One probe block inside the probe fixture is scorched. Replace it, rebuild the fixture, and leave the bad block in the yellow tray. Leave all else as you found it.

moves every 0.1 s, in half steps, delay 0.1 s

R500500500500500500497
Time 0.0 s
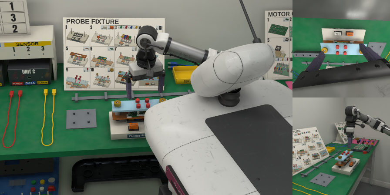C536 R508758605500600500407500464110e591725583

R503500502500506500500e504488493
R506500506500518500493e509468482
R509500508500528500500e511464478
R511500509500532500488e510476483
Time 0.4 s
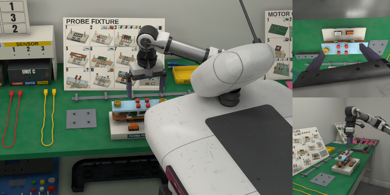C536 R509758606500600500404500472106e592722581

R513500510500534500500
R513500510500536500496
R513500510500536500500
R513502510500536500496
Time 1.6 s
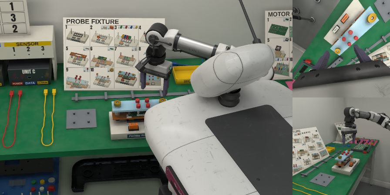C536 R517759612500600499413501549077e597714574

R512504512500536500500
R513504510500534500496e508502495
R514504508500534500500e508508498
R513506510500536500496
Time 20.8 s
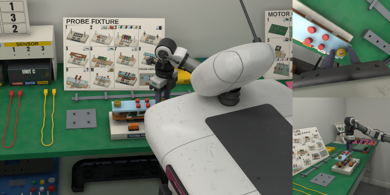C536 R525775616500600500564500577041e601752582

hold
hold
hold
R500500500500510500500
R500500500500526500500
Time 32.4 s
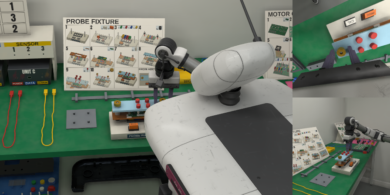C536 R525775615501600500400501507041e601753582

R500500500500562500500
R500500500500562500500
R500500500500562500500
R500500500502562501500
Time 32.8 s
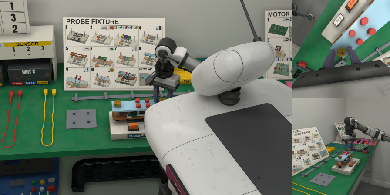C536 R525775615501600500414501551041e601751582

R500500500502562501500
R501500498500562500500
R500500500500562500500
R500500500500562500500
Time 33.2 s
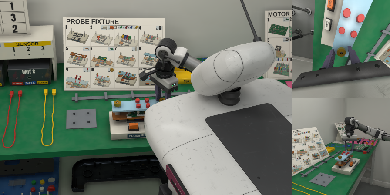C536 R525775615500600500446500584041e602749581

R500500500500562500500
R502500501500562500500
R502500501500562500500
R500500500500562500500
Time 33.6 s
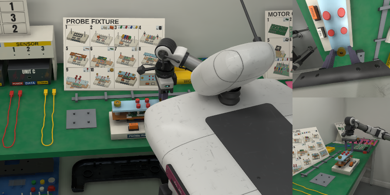C536 R525775615500600500489500599041e603747580

R499500502500562500500
R499500502500562500500
R500500500500562500500
R500500500502562501500
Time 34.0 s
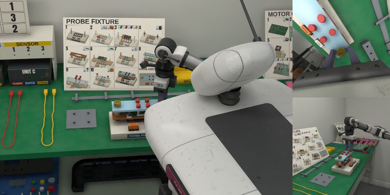C536 R525775616500600500535500594041e603744580

R500500500502562501500
R500500500500562500500
R499498497500552500500
R498498499500528500500
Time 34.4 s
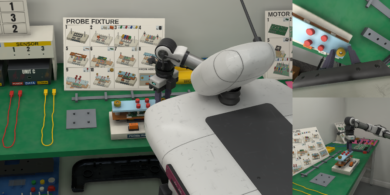C536 R525775616500600500573500568041e604741579

R500500500
hold
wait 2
R498500499
hold
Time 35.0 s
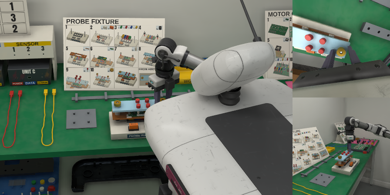C536 R525775615500600500581500559041e604740579

hold
hold
R500500500500500500497
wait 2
R500500500500500500497
R500500500500500500497
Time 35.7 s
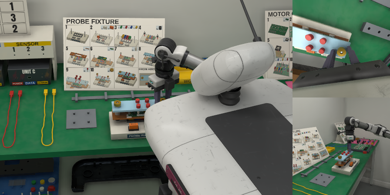C536 R525775615500600500581500559038e604740579

R500500500500500500497
R500500500500500500497
R500500500500500500497
R500500500500500500497
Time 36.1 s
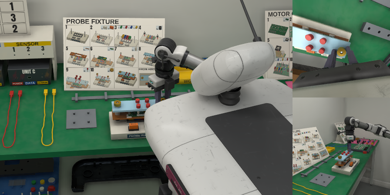C536 R525775615500600500581500559032e604740579

R500500500500500500497
R500500500500500500497
R500500500500500500497
R500500500500500500497
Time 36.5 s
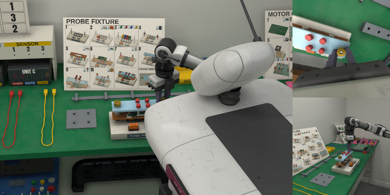C536 R525775615500600500581500559027e604740579

hold
hold
R500500500500500500497
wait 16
R500500500500488500500
R500500500500464500500
R500500500500444500500
R500500500500438500500
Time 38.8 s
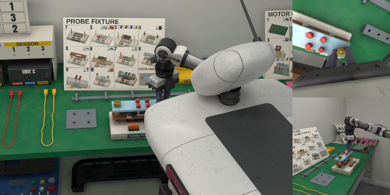C536 R525775615500600500574500568026e604741579

R500500500500438500500
R500500500500438500500
R500500500500438500500
R500500500500438500500
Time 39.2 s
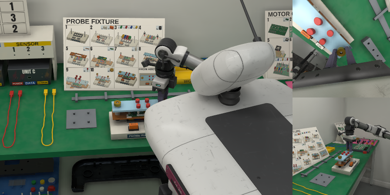C536 R525775615500600500536500593026e604743579

R500500500500438500500
R500500500500450500500
R500500500500474500500
R500500500500492500500
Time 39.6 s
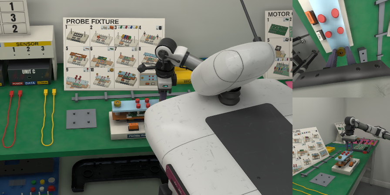C536 R525775615500600500493500600026e603745580

hold
hold
hold
R500498500e501490498
Re502484497
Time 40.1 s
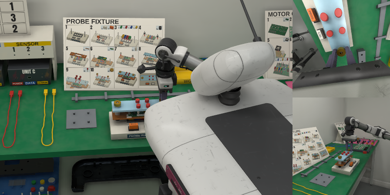C536 R525775615500600500490500599026e603745580

R500500500e500502500
hold
hold
hold
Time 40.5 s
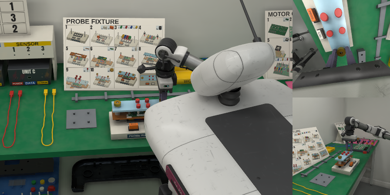C536 R525775615500600500490500599026e603745580

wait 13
R500500500500500500515
hold
hold
hold
hold
hold
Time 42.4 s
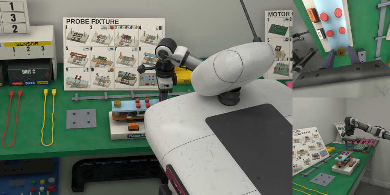C536 R525775615500600500490500599041e603745580

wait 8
R500500500500500500497
hold
hold
hold
R500500500500500500497
hold
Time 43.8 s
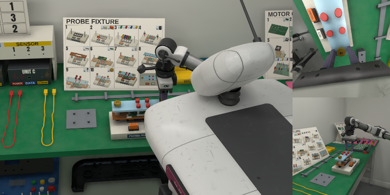C536 R525775615500600500490500599035e603745580

R500500500500500500497
hold
R500500500500500500497
hold
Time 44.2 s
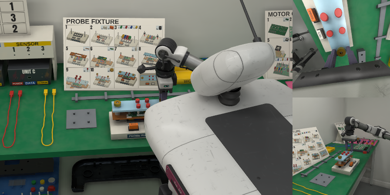C536 R525775615500600500490500599029e603745580

R500500500500500500497
hold
R500500500500500500497
hold
hold
hold
R500500500500500500497
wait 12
R500500500500494500500
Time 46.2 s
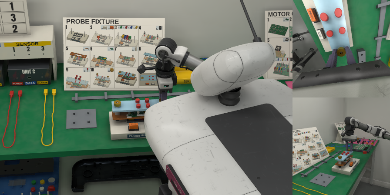C536 R525775615500600500490500599026e603745580

R500500500500482500500
R500500500500472500500
R500500500500468500500
R500500500500468500500
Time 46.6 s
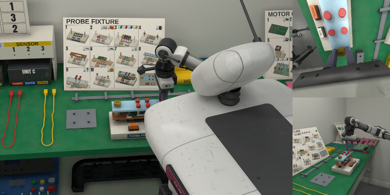C536 R525775615500600500478500598026e603745580

R500500500500470500500
R500500500500470500500
R500500500500468500500
R500500500500468500500
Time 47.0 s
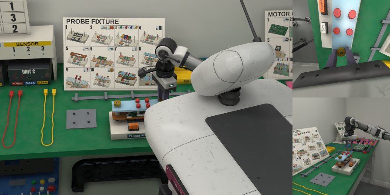C536 R525775615500600500456500590026e603746580

R500500500500470500500
R500500500500470500500
R500500500500468500500
R500500500500468500500
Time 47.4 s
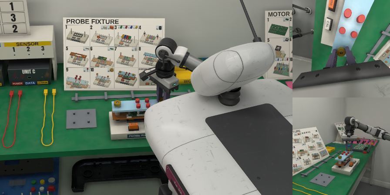C536 R525775615500600500437500578026e603747580

R500500500500470500500
R500500500501470498500
R500500500501468498500
R500500500500468500500
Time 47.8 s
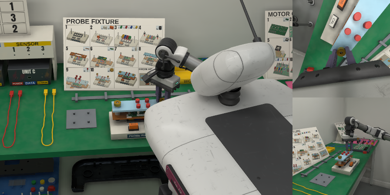C536 R525775615500600500421500561026e603748580

R500500500500470500500
R500500500500476500500
R500500500500486500500
hold
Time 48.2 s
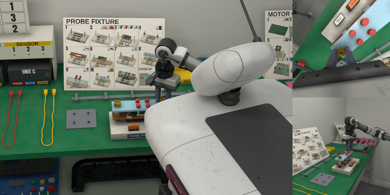C536 R525775615500600500409500542026e602748581

hold
R500500500500498500500
R500500500500478500500
R500500500500454500500
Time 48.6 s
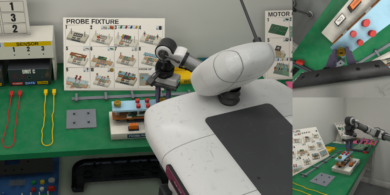C536 R525775615500600500408500540026e602748581

R500500500500440500500
R500500500500436500500
R500500500500438500500
R500500500500438500500
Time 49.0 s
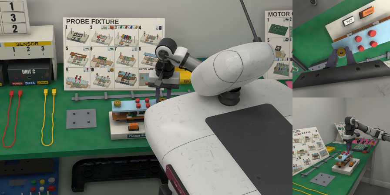C536 R525775615500600501400500501026e602750581

R500500500500438500500
R500500500500438500500
R500500500501440498500
R500500500501460498500
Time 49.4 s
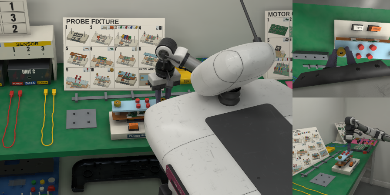C536 R525775615500600501410500456026e602751581

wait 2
R500500500500500500500
hold
R500498500
Re505482496
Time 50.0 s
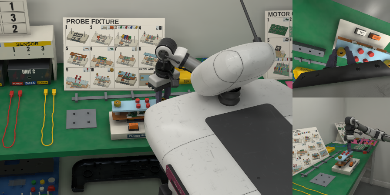C536 R525775615500600501419501441026e601751581

hold
R500500500e497510505
hold
hold
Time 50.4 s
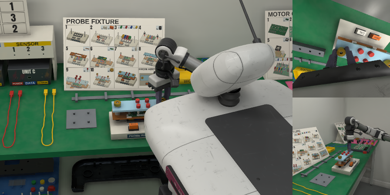C536 R525775615500600501419501441026e602751581

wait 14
R500500500500500500515
hold
hold
hold
hold
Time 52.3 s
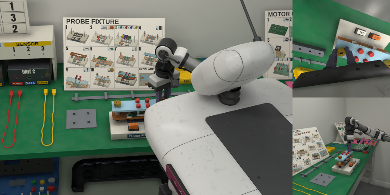C536 R525774616500600501419501441026e601751581

hold
hold
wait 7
R500500500500512500500
R500500500500536500500
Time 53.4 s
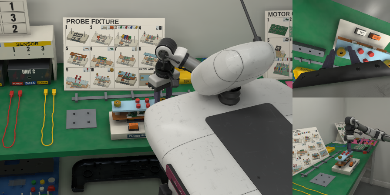C536 R525774615500600501419501441041e601751581

R500500500500554500500
R500500500500562500500
R500500500500564500500
R500500500500562500500
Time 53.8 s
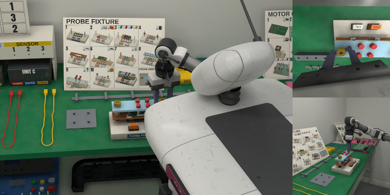C536 R525775616501600501404501472041e602750581

R500500500500562500500
R500500500499562502500
R500500500501562503500
R500500500500562500500
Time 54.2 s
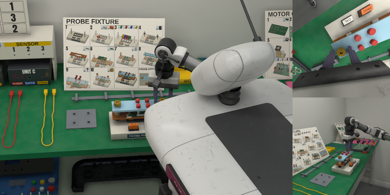C536 R525775616501600500402501519041e602748581

R501500498500562500500
R500500500500562500500
R500500500500562500500
R500500500500562500500
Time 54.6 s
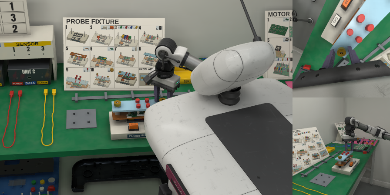C536 R525775615501600500420500561041e603745580

R500500500500562500500
R500498500500562500500
R500500500502562501500
R500500500502562501500
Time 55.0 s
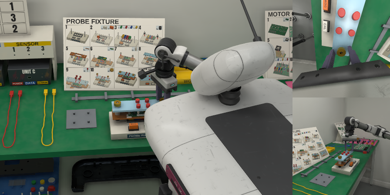C536 R525774615501600500456500590041e603743579

R500500500499562502500
R500500500499562502500
R500500500500562500500
R500500500500562500500
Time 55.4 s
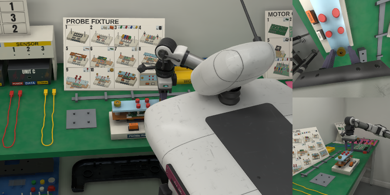C536 R525775615500600500501500600041e604740579

R500500500500562500500
R500500500500562500500
R500500500500562500500
R500500500500562500500
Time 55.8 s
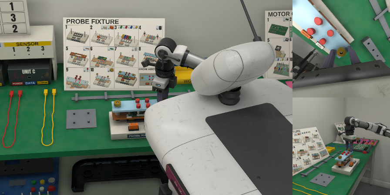C536 R525775615500600500546500589041e605737578

R502500501500562500500
R500500500500552500500
R500500500500526500500
hold
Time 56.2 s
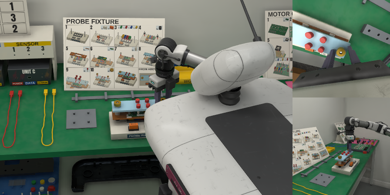C536 R525775615500600500579500561041e605734577

hold
hold
R498498499
hold
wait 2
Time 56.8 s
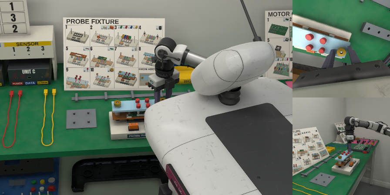C536 R525774615500600500581500559041e605733577

R500500500500502500497
hold
hold
hold
R500500500500500500497
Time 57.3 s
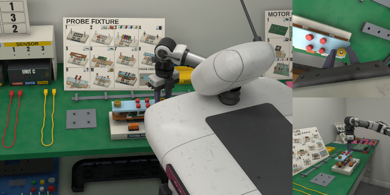C536 R525774615500600500581500558038e605733577

hold
R500500500500500500497
hold
R500500500500500500497
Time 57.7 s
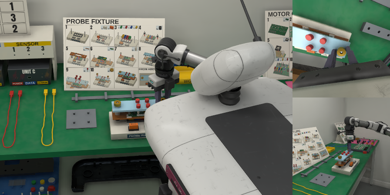C536 R525774615500600500581500558032e605733577

hold
R500500500500500500497
hold
R500500500500498500497
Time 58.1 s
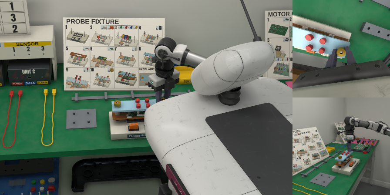C536 R525774615500600500581500558027e605733577

hold
hold
hold
R500500500500500500497
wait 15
R500500500500486500500
R500500500500454500500
